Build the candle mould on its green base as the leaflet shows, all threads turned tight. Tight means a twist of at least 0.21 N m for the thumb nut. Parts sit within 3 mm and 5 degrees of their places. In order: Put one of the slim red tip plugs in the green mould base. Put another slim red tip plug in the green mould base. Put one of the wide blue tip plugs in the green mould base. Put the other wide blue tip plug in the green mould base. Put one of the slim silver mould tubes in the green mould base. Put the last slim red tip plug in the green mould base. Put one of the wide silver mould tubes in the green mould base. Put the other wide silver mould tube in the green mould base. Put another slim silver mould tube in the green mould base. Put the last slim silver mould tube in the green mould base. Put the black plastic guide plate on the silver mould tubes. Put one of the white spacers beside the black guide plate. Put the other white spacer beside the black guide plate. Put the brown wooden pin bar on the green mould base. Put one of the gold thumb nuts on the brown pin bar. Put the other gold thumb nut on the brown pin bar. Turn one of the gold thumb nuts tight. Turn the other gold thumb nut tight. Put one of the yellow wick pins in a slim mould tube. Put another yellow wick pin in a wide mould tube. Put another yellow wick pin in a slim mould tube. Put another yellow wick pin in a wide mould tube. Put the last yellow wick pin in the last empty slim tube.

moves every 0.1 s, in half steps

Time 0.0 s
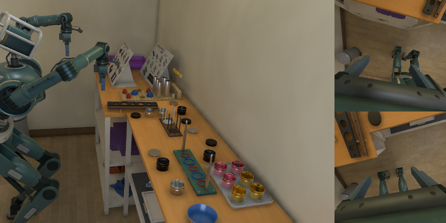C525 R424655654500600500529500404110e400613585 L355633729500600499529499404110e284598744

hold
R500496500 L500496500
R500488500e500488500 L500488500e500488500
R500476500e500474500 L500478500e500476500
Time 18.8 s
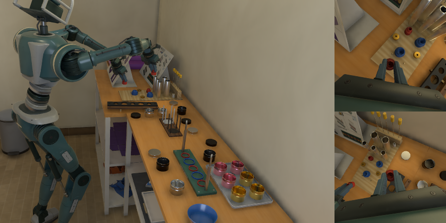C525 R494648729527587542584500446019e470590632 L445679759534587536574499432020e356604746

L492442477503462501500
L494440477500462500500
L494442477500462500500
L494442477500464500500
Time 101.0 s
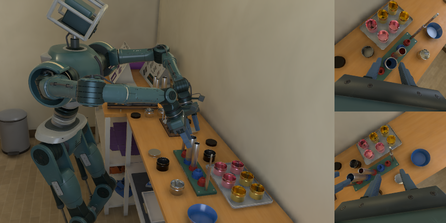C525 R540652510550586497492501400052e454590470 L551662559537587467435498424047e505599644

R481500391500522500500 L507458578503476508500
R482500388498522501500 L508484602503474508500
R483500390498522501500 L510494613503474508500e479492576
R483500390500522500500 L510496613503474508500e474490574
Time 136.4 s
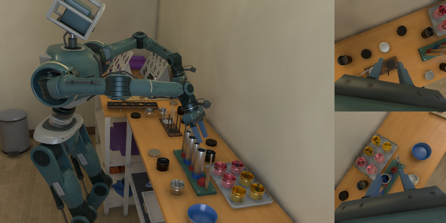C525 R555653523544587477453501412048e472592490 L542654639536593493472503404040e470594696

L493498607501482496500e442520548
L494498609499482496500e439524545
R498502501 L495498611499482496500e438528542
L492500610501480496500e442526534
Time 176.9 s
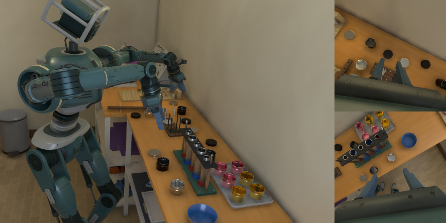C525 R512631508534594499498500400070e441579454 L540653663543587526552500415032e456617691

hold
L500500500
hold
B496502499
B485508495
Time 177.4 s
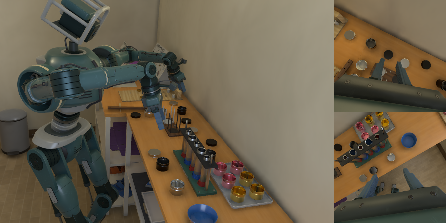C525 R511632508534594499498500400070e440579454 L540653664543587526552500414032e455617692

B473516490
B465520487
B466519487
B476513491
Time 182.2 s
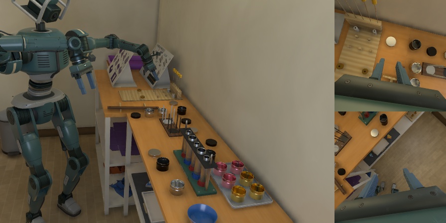C525 R427631575533594491472500404070e344579540 L503663729548587514529500404032e417617767

L557560565e511502494
L558560567
L560560567
L558562567500500500500
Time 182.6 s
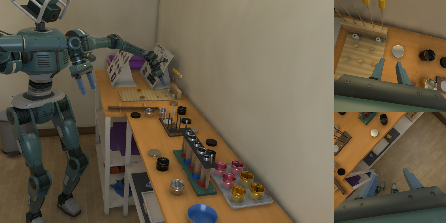C525 R426631575533594491472500404070e344579540 L516677744548587514529500404032e422616765

L557562565
L558562567500500500500
L557558565
L550550555500500500500
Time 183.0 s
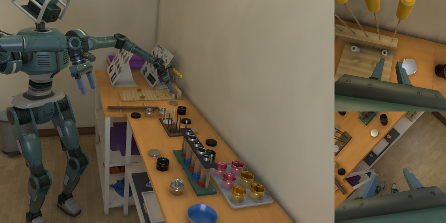C525 R426631575533594491472500404070e344579540 L528690759547587514529500404032e434612757

Re500500500 L540540544e553508451
L523522524
hold
hold
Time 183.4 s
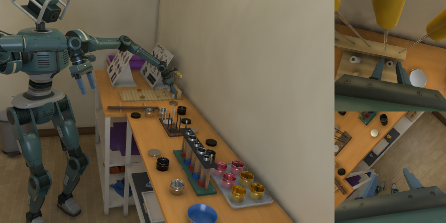C525 R427631575533594491472500404070e344579540 L534696766548587514529500404032e441613750

hold
hold
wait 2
L501500497
hold
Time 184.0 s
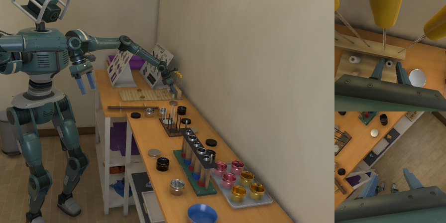C525 R427631575533594491472500404070e344579540 L534695765548587514529500404032e441613750

hold
hold
L501516502
L501530504
L501534502
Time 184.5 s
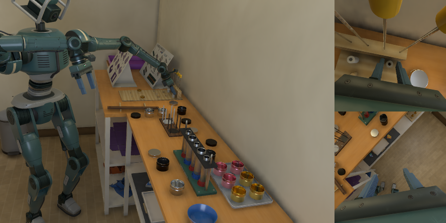C525 R426631575533594491472500404070e344579540 L534699765548587514529500404032e443615748

L500530500
L500518500
L500506500
hold
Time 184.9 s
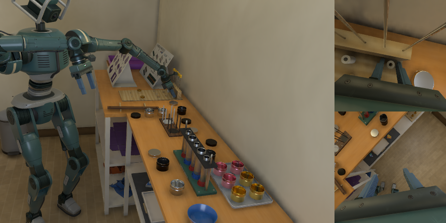C525 R427631575533594491472500404070e344579540 L534703765548587515529500404032e444617746

L500500500498500501468
hold
L500500500500500500500
hold
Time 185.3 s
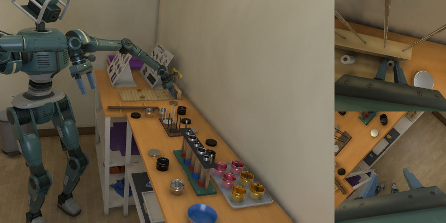C525 R427631575533594491472500404070e344579540 L534703765548587514529500404019e444617746

L498496501
L498470501
L500440500
L502412499
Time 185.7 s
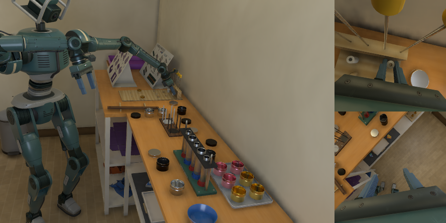C525 R427631575533594491472500404070e344579540 L534696765548587514529500404019e442614750

L502396499
L501390502
L500392500
L499394492502502499500
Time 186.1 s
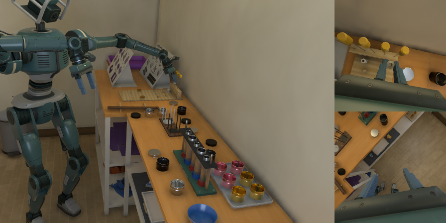C525 R426631575533594491472500404070e344579540 L534673765548587514529499404019e434611757

L497400478502504499500
L493426446500510500500
L486456414500518500500
L482480394500522500500
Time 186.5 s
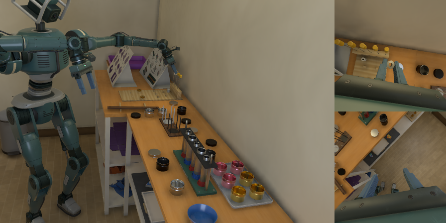C525 R426631575533594491472500404070e344579540 L532656754549587510521500402019e431611759

L478494389498524501500
L478500389498524501500
L478498389500524500500
L478498389500524500500
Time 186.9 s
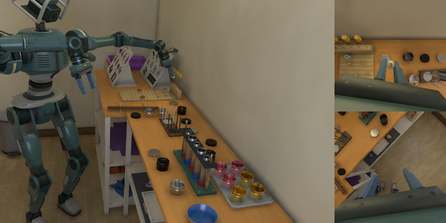C525 R427631575533594491472500404070e344579540 L528655729550586502503500400019e431610759

L479498391498522501500
L479498391498522501500
L479498391500524500500
L478498389500524500500
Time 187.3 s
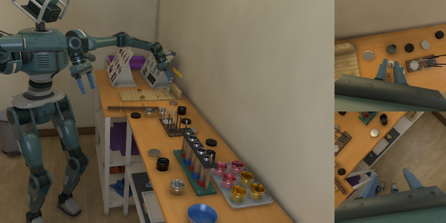C525 R427631575533594491472500404070e344579540 L523654705550586493485500401019e436609755

L479498391500522500500
L479496391500524500500e534488462
Re498496501 L480496393498524501500e537484458
L478496389498524501500e537486454
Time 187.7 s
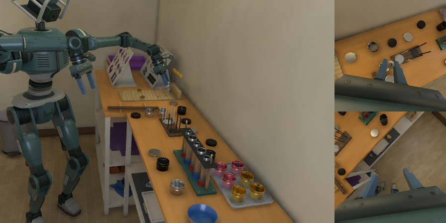C525 R426631575533594491472500404070e344578540 L519654681547587484468500405019e444607747

L478496389500522500500e539490447
L477498392501522502500e538490443
L477498392500524500500e535486440
L477498392500524500500
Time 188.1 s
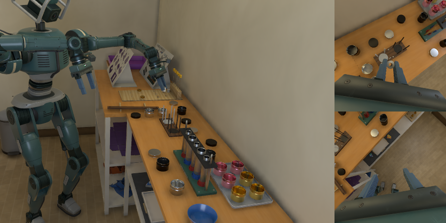C525 R427632575533594491472500404070e344578540 L514653656543587476452500413019e453604734

L479496391500522500500
L479496391498522501500
L477498392499524498500
L477496392499524498500
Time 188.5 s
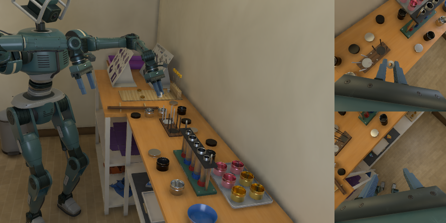C525 R427631575533594491472500404070e344578541 L509652632539587469437500422019e459603718

L477498392500522500500e517492417
L477498392500522500500e512492414
L478496394500522500500e506498416
L481496409500520500500e501498426
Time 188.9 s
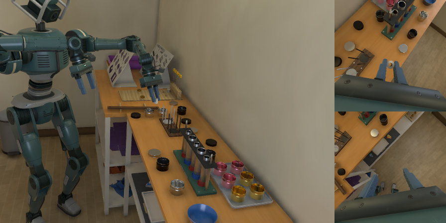C525 R426631575533594491472500404070e344578540 L504652607533587463425500434019e462602699

L485496429498516501500
L492498463
L496500489
L500500500499500498500
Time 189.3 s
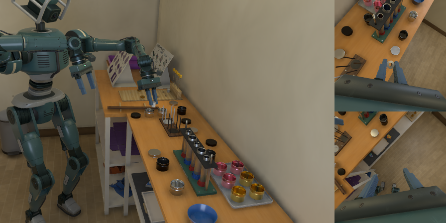C525 R427631575533594491472500404070e344578540 L502651597530587460420499440019e462602691

hold
hold
B501499500
B508495504
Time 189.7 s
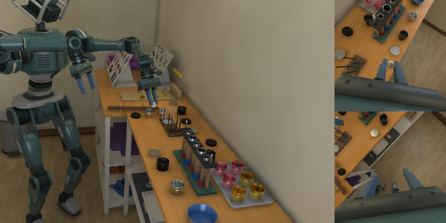C525 R427631575533594491472500404070e344578540 L502651597530586460420500440019e462602691

B517489509
B523485511
B520487509
B510494505
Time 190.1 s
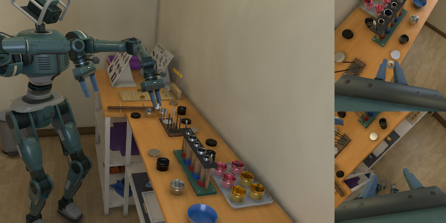C525 R433632567533594492475500403070e351578531 L507652592531587461422500438019e464602685

B509496505
B518492509
B525489511
B520491509
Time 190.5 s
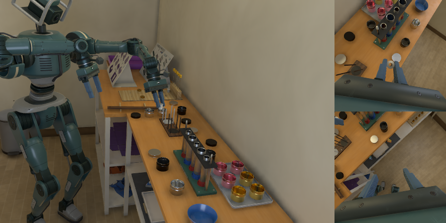C525 R438631563534594492477500403070e358578525 L512651590532586461423500436019e468602681

B511495505
B512496506
B520493510
B525491511
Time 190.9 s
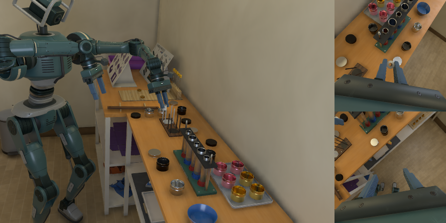C525 R444631560534594493480500402070e365578519 L517651588534586462425500434019e471602678

B518494507
B511497505
B514496507
B523493510
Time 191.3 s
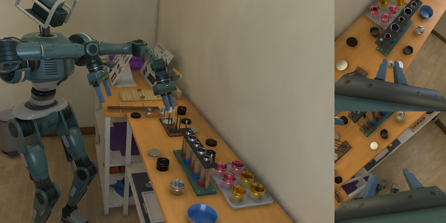C525 R450631556534594494482500402070e373578513 L523651586534586463426500432019e475602674

B525492511
B517495507
B511497505
B515495507
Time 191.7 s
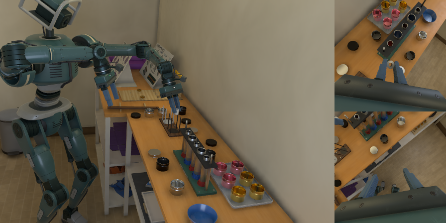C525 R459631551534594495484500401070e381578507 L530652583535587464428500431019e480602671

B523492511
B524492510
B514495506
B510495505
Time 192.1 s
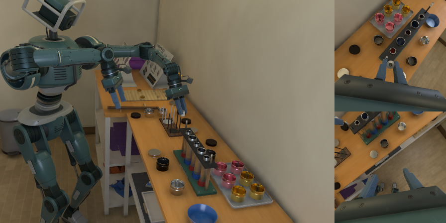C525 R468632546534594496487500401070e391578501 L538652580535587465430500429019e484602667

B517492508
B525489511
B522491510
B510496504
